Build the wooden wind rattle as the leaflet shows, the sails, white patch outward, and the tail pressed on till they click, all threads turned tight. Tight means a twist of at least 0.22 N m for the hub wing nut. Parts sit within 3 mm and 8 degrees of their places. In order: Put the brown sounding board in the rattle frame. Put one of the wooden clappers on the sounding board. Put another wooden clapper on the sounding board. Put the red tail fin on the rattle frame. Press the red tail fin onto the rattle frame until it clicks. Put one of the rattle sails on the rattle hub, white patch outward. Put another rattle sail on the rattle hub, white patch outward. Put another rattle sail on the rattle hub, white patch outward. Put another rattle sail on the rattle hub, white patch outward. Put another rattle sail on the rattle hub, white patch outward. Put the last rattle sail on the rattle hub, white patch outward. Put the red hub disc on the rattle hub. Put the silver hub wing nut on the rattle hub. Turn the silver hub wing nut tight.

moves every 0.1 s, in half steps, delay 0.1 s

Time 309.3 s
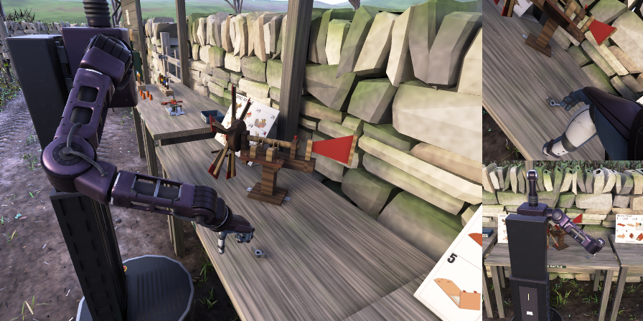C526 R499628389500600500578500562065t513501605i520578606m505579605r492534555l482533550e418561367

R571520562500474500500
R556530549500480500500
R536528535500488500500
R521520522500492497500
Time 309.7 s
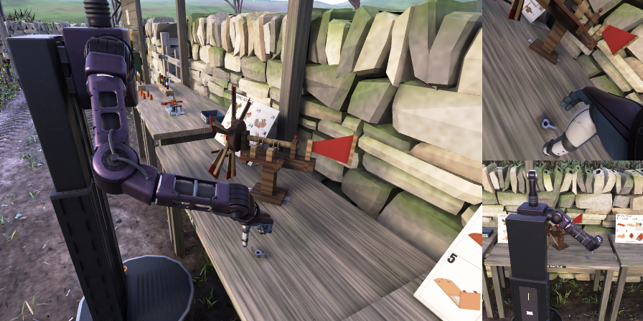C526 R513634400499600500567501575065t513501605i520578606m505579605r492534555l482533550e436568377

R510512513
R506508509
R503504506500500500500
hold
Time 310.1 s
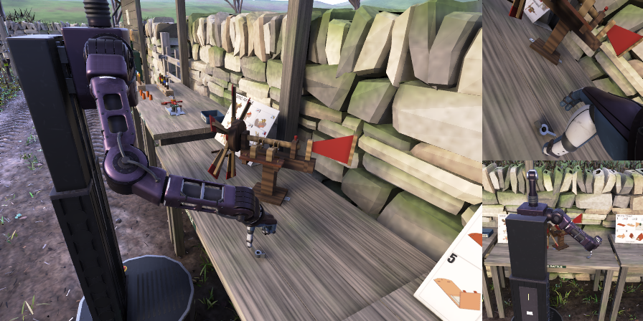C526 R514636402501600500565500576065t513501605i520578606m505579605r492534555l482533550e438570379

hold
hold
hold
R500518500t500508500i500492500m500491500
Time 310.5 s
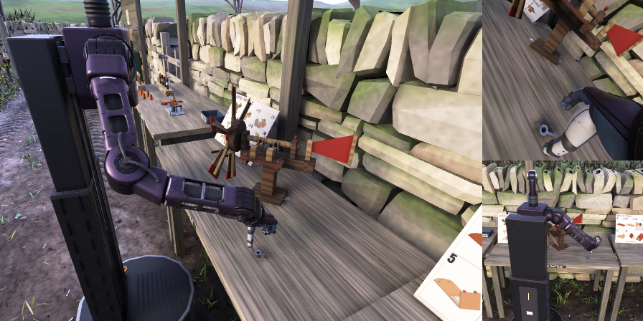C526 R514636402500600500565500576065t513501605i520578606m505579605r492534555l482533550e438570379

R500540500500498500500t500511500i500489500m500488500
R501556501t500511500i500489500m500488500
R501558501t500510500i500491500m500495500
R501550501t500503500i500495500m500495500
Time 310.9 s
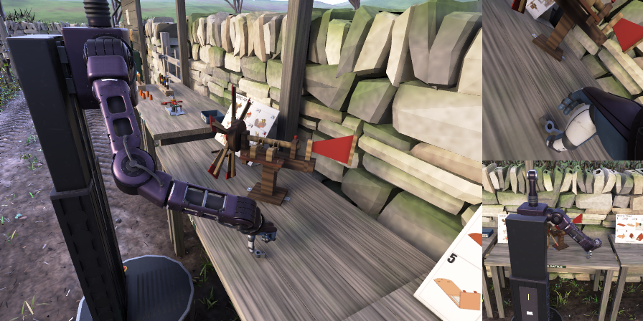C526 R515645402500600500564500576042t513512605i520566606m505566605r492534555l482533550e441575385

R499538501t500503500i500496500
R499522501t500500499m500499500
Rt500507499i500495499m500497499l500500499
Rt499500500i500499500m500499500l500500499
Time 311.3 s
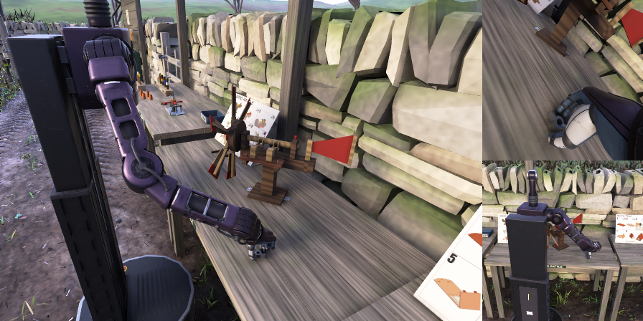C526 R515650402500600500564500576036t513514604i520563606m505564605r492534555l482533550e443577389

Rt500507499i500496499m500495499
Rt500499500i500502500m500500501l500500501
Rt500504500i500495500m500496500l500500501
Rt500503500m500496500
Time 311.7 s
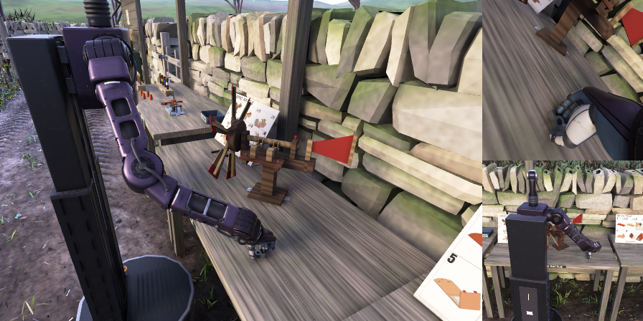C526 R515650402500600500564500576030t513518604i520560605m505561605r492534555l482533550e443577389

Rm500495500
Rt500504500i500495500m500495500
Ri500495500m500495500
Rt500503500i500495500m500495500
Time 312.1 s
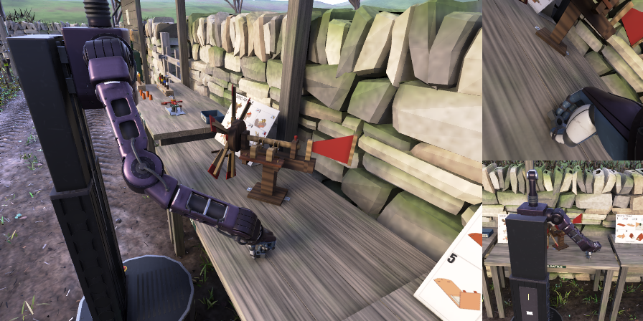C526 R515650402500600500564500576020t513522604i520555605m505555605r492534555l482533550e443577389

Rt500503500i500495500m500495500
Rt500499500i500499500m500495500
Ri500499500m500499500
Rt501510497i499495498m500496498r500500499l500500499
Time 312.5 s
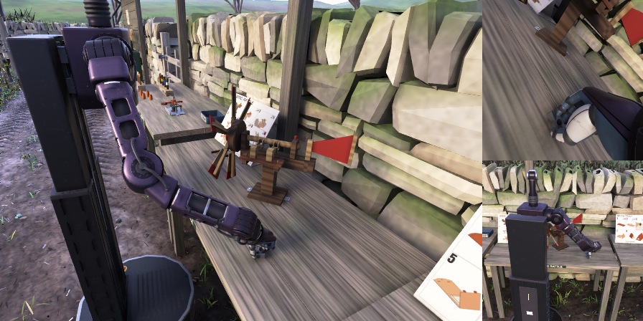C526 R515650402500600500564500576017t513522604i520551606m505550606r492534555l482533550e443577389

Rt502521493i498490496m500493496r500500497l500500498
Rt501515496i499493498m500495498l501500498
R500494503t501516495i499492497m499494497l501500498
R499474501t501517495m499493497r500500498l501500498
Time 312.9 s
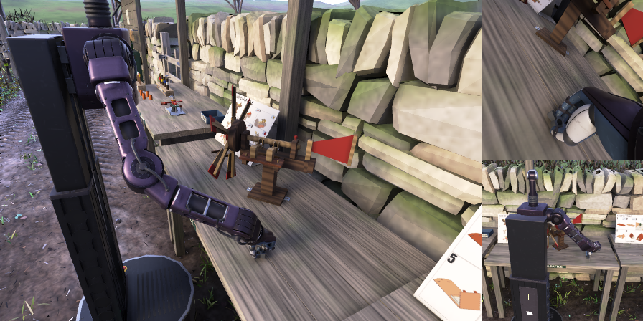C526 R515650402500600500564500576013t513524604i520550605m505550605r492534552l483533548e443577389

R499448499t501518494i498490496m499492496r500500498
R494424491500502500500r500500498l500500498
R486414477500508500500t502518494i498491497m500491496r500500498l500500498
R467432446500518500500t502520494r500500498
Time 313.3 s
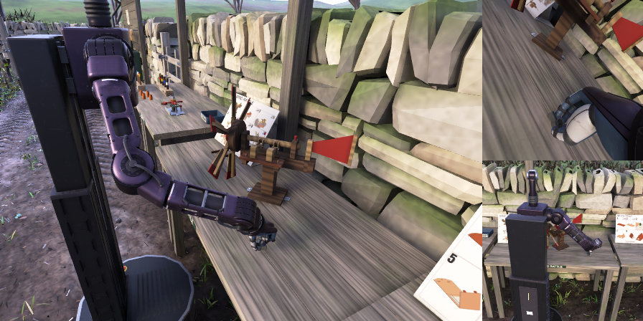C526 R514638400500600500566500575012t512525604i520549605m505550605r492534550l483533546e438571380

R453456417500526500500t503522492i498489496m500490495r500500498l500500498
R445472400501530501500t503524491i498488496m500489495
R445476400500532500500i497488495r499501499l500501499
R452480413500528500500m499488494r499501499l500501499
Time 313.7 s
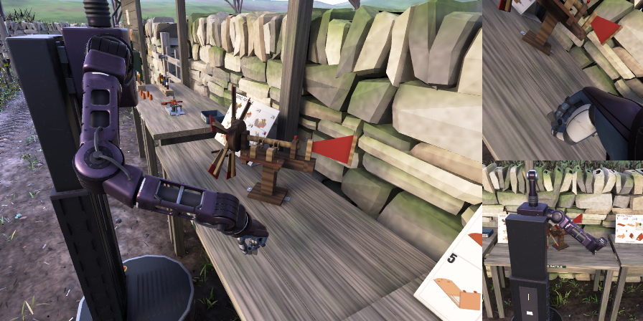C526 R504631382500600500579500561012t513525604i521549605m506551605r492534548l482533544e426563370

R462482429499524501500
R471488447499516501500
R479492464499512501500
R489496483500506500500t502517494i499492497m501492496r500501499l500501499
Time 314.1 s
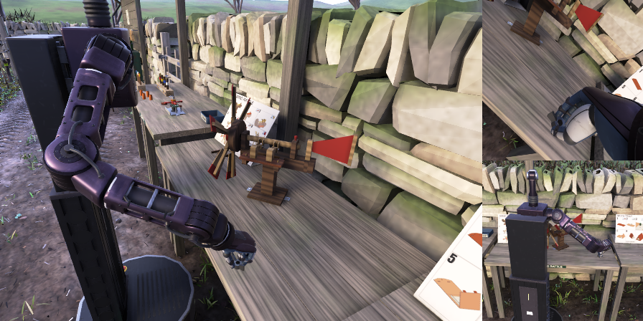C526 R498628370500600500586500551012t513525604i519549605m504550605r491535548l482534544e419560367

hold
hold
Rr500501500
hold
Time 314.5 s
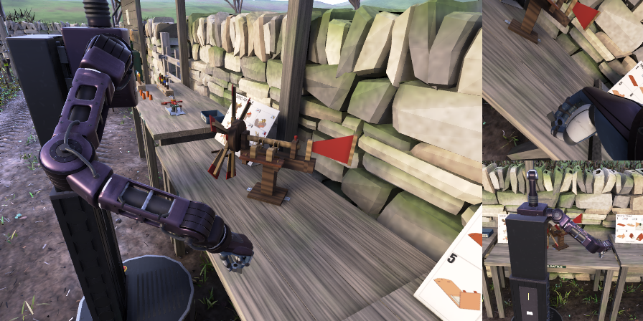C526 R498628369500600500587500550013t513525604i519550605m506551605r492536547l482535543e418560366

hold
hold
R501498504
hold
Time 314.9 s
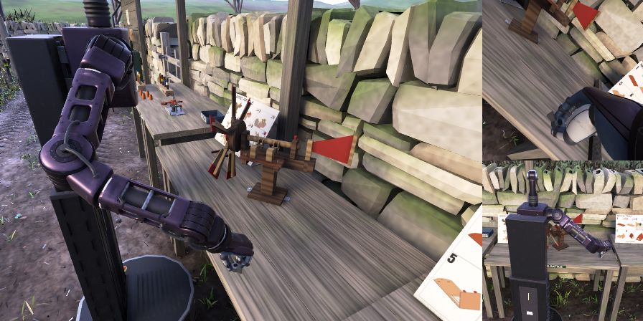C526 R498628369500600500587500550013t513525604i519550605m506551605r492536547l482535543e418560366

hold
hold
B500501500
B499506500
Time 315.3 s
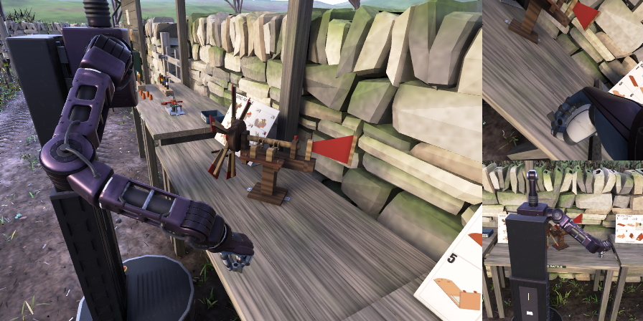C526 R498628369500600500587500550013t513525604i519550605m506551605r492536547l482535543e418560367

B497514500
B494524500
B491534500
B490543500
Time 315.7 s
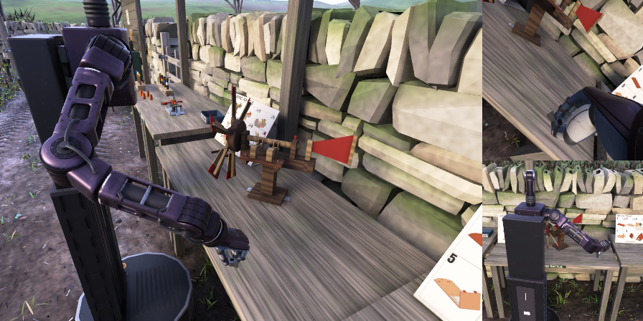C526 R495628375500600500587500550013t513525604i519550605m506551605r492536547l482535543e415559371

B488551500
B487556500
B485561500
B485564500
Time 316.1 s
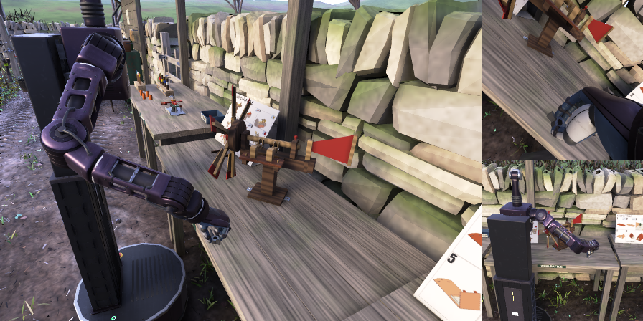C526 R482628395500600500587500550013t513525604i519550605m506551605r492536547l482535543e404559389

B484567500
B484568500
B484567500
B485564500
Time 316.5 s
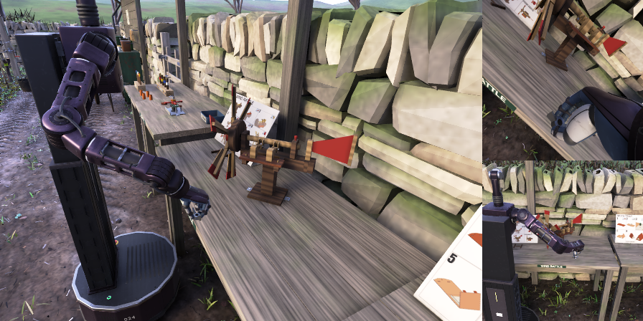C526 R463628423500600500587500550013t513525604i519550605m506551605r492536547l482535543e384560420

B486560500
R501502499 B487556500
B488550500
B490542500
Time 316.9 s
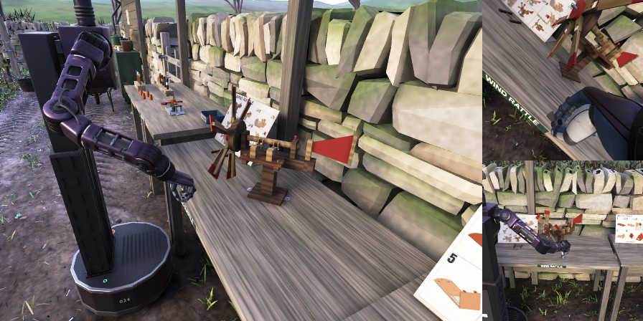C526 R451628441500600500587500550013t513525604i519550605m506551605r492536547l482535543e373560436

B492534500
B494525500
B496515500
B498506500
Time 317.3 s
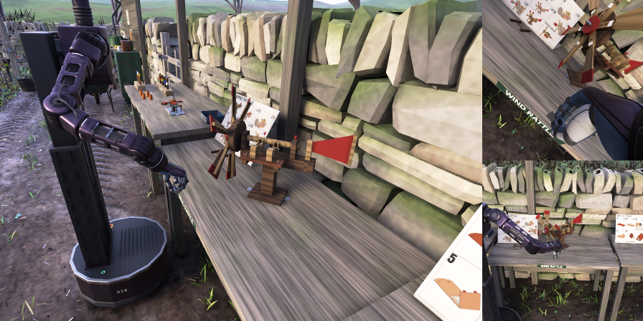C526 R443628454500600500587500550013t513525604i519550605m506551605r492536547l482535543e364560451

Ri499493497
hold
hold
hold
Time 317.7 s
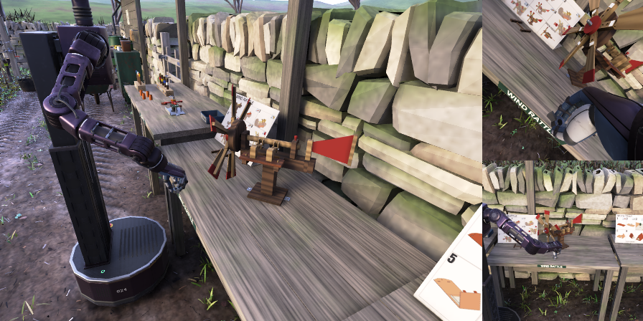C526 R444628453500600500587500550013t513525604i520550605m506551605r492536547l482535543e364560451

hold
hold
hold
hold
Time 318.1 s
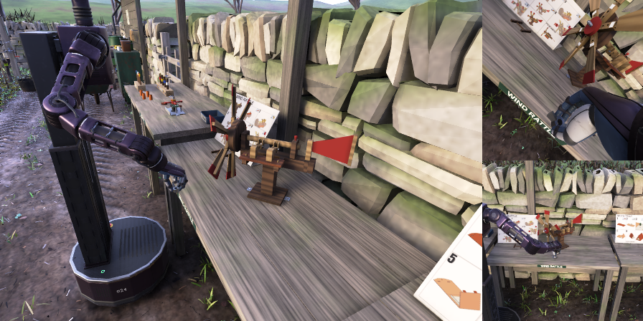C526 R444628453500600500587500550013t513525604i520550605m506551605r492536547l482535543e364560451

hold
hold
hold
hold
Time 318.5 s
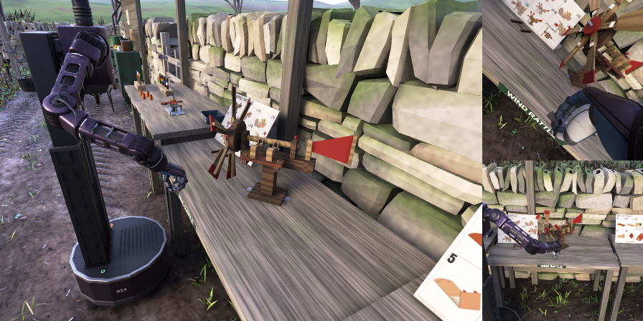C526 R444628453500600500587500550013t513525604i520550605m506551605r492536547l482535543e364560451

hold
hold
hold
hold
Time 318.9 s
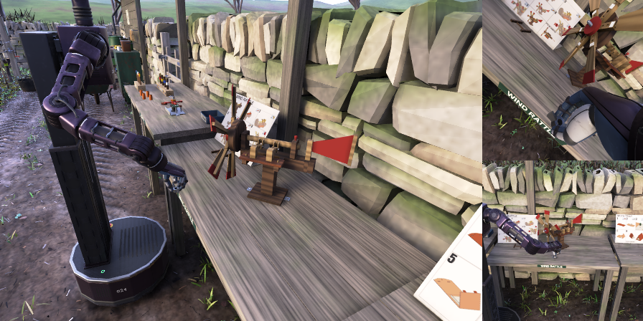C526 R444628453500600500587500550013t513525604i520550605m506551605r492536547l482535543e364560451

hold
hold
hold
hold
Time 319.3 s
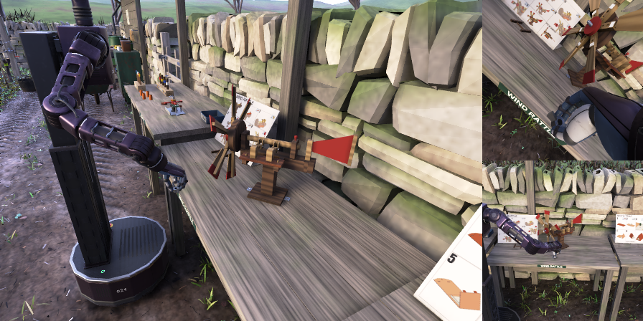C526 R444628453500600500587500550013t513525604i520550605m506551605r492536547l482535543e364560451

hold
hold
hold
hold
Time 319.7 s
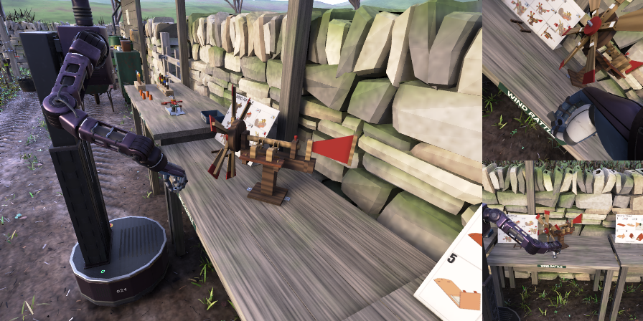C526 R444628453500600500587500550013t513525604i520550605m506551605r492536547l482535543e364560451

Rt503517494i499493498m499491496
hold
hold
hold
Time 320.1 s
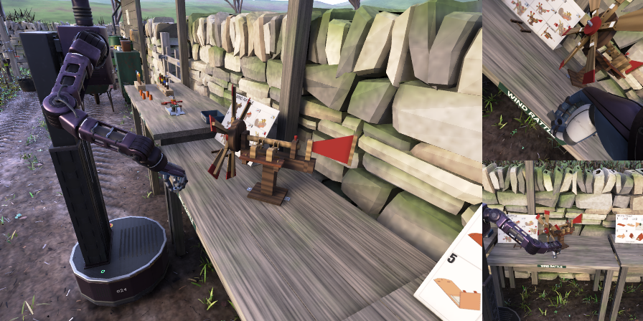C526 R444628453500600500587500550013t514525604i520550605m505551605r492536547l482535543e364560451

hold
hold
hold
R497478514496496499500
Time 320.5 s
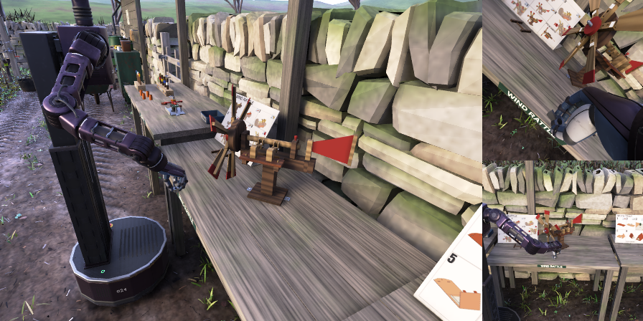C526 R444628453500600500587500550013t514525604i520551605m505551605r492536547l482535543e364560451

R494456528490492498500
R492432549485488495500
R492422569482484495500t501518494i498491497m499490496
R497422589480482494500t501520493i498490497m499489495
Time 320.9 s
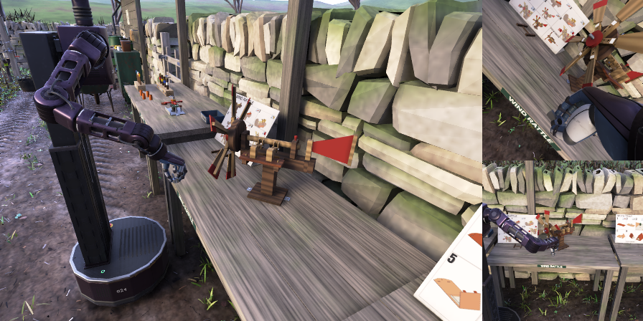C526 R442617461503600491583502556012t514525604i520550605m505551605r492536547l482535543e360552446

R502432603482484493500t501522491i498489496m499488494
R509448613483486491500t501524491
R514460618486488491500i498489496
R521460619485488490500
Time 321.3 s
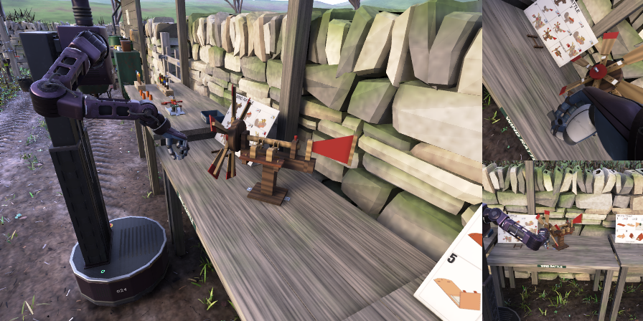C526 R443606482510597480577505563012t514526604i521550605m504550605r492536547l482535543e364550446

R525456615483488488500t501520493i498491497m500490496
R525456598478486483500e573508515
R524464580474484478500t501521492i498490496m501489495e560520522
R514490572472484474500t501522491i498489496
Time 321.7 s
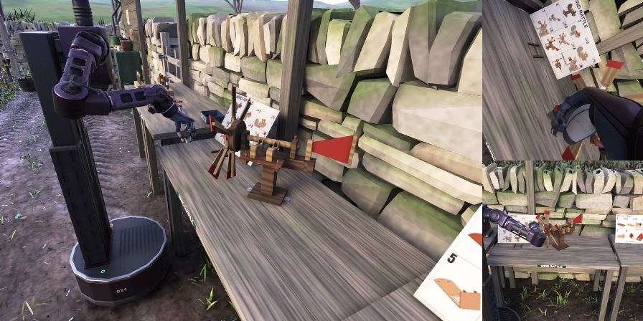C526 R448598500523592467572507569012t513526604i521550606m504551605r492536547l482535543e377552449

R510516571475482471500m500488494
R526522564479482470500
R547510552479482467500t502522491
R553496538478484466500
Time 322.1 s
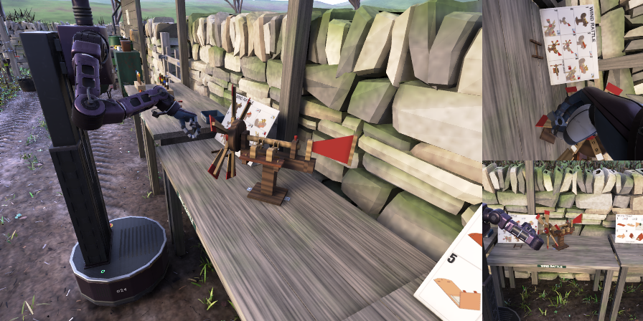C526 R454600512545579458565504576011t512526604i521550605m504551605r492536547l482535543e382565458

R542488526478486466500
R521484519478486466500
R503484514478488466500
R491486508478488466500
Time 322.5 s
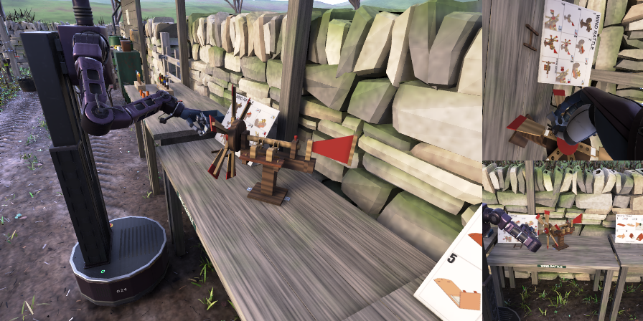C526 R460596516565559452558502581011t512527604i522550605m503551605r492536547l482535543e381570463

R491488506478488466500t504522491i496488495
R499494499479486464500
R507498496479486464500
R517502489479486464500
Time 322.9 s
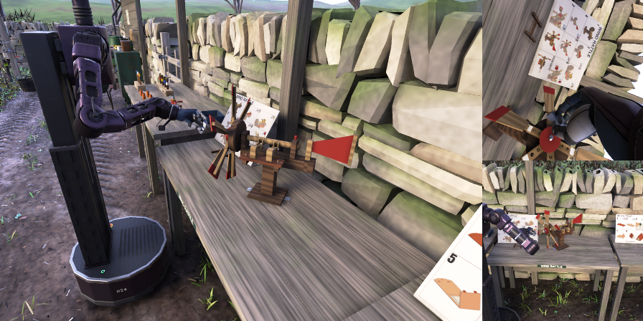C526 R460594516581535452551500586011t512527604i520551606m503551605r492536547l482535543e375573463

R523504486481486463500
R529508484482486464500
R531510484482486467500
R543508478486490474500e495518518
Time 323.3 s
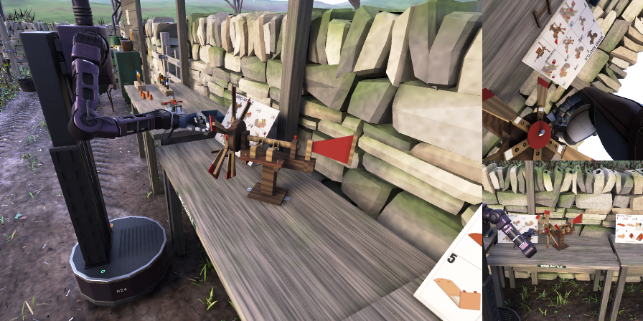C526 R466595513590509458542499591011t512527604i520551606m503551605r492536547l482535543e369576465

R554506475490492484500e514512514
R548502478e521506510
R534500486e517504506
R519498493500500497500e511500503
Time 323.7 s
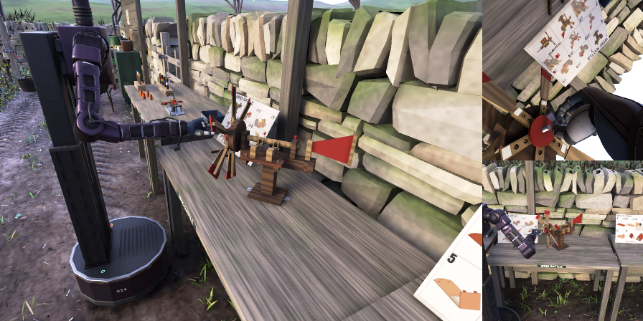C526 R475595509592501461539500592011t512527604i520551606m503551605r492536547l482535543e372578467

R511498497e508500503
R506498500500500500500e504500501
Re503500500
hold
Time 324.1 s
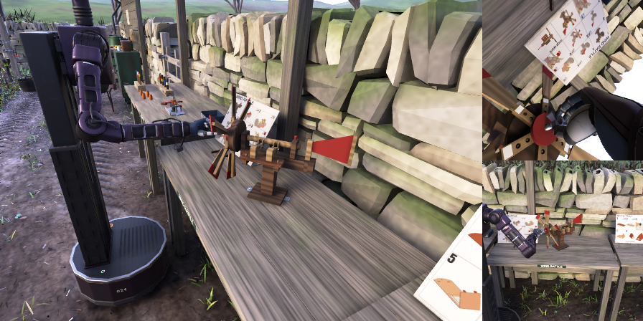C526 R477595508592500461539500592011t512527604i520551606m503551605r492536547l482535543e373578468

hold
Rt503521492i497486495m501487494
hold
hold
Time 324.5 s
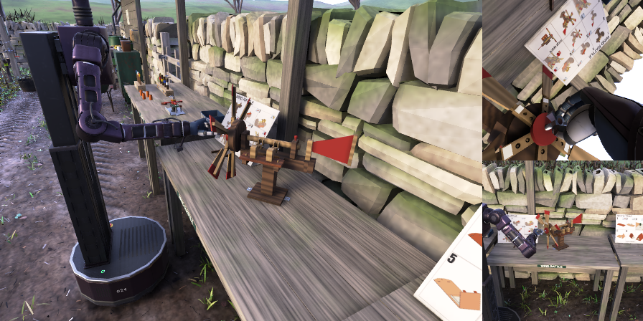C526 R477595508592500461539500592011t512527604i520551606m504550605r492536547l482535543e373578468

hold
hold
R499500501
hold
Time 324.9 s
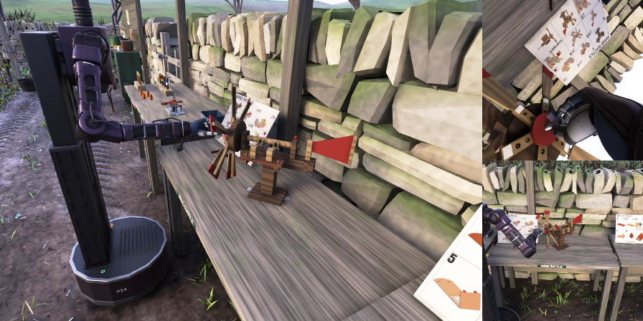C526 R477595508592500461539500592011t513526604i519550606m504550605r492536547l482535543e373578468

hold
R500498500
hold
R499498501
